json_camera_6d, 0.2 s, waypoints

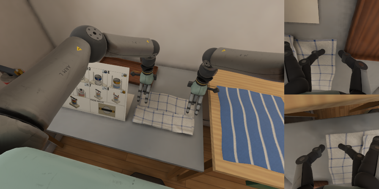R 297 25 785, 0 59 81, -28 77 -57, 35, tips 0 -27 145, 23 102 130, 0 26 147, -23 103 129. L 29 -34 837, 0 61 79, 28 -76 58, 36, tips 0 27 145, 23 -103 129, 0 -26 147, -23 -103 129. Base. Camera 685, 0 -60 -80
{"right": {"position": [0.297, 0.025, 0.785], "rotation": [0.961, 0.221, -0.168, -0.278, 0.775, -0.568], "gripper": 0.035, "thumb": [0.000, -0.027, 0.145], "index": [0.023, 0.102, 0.130], "middle": [0.000, 0.026, 0.147], "ring": [-0.023, 0.103, 0.129]}, "left": {"position": [0.029, -0.034, 0.837], "rotation": [-0.961, -0.218, 0.171, 0.277, -0.763, 0.585], "gripper": 0.036, "thumb": [0.000, 0.027, 0.145], "index": [0.023, -0.103, 0.129], "middle": [0.000, -0.026, 0.147], "ring": [-0.023, -0.103, 0.129]}, "base": [0.000, 0.000, 0.000]}

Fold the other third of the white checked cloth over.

{"right": {"position": [0.299, 0.036, 0.805], "rotation": [0.961, 0.221, -0.168, -0.278, 0.775, -0.568], "gripper": 0.037, "thumb": [0.000, -0.028, 0.145], "index": [0.023, 0.103, 0.130], "middle": [0.000, 0.026, 0.147], "ring": [-0.023, 0.103, 0.130]}, "left": {"position": [0.028, -0.015, 0.850], "rotation": [-0.961, -0.219, 0.170, 0.277, -0.763, 0.585], "gripper": 0.037, "thumb": [0.000, 0.028, 0.145], "index": [0.023, -0.103, 0.129], "middle": [0.000, -0.027, 0.147], "ring": [-0.023, -0.103, 0.129]}, "base": [0.000, 0.001, 0.000]}
